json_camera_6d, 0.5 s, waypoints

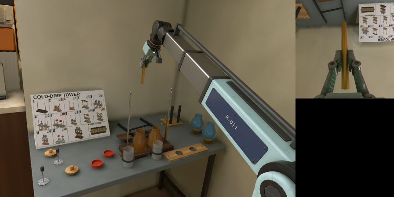R -19 -182 1124, -36 58 73, -86 9 -50, 14. Camera 1433, 9 -95 -32
{"arm": {"position": [-0.019, -0.182, 1.124], "rotation": [0.356, 0.812, -0.463, -0.861, 0.093, -0.499], "gripper": 0.014}}

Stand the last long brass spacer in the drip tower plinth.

{"arm": {"position": [-0.069, -0.157, 1.026], "rotation": [0.356, 0.812, -0.463, -0.861, 0.092, -0.501], "gripper": 0.000}}
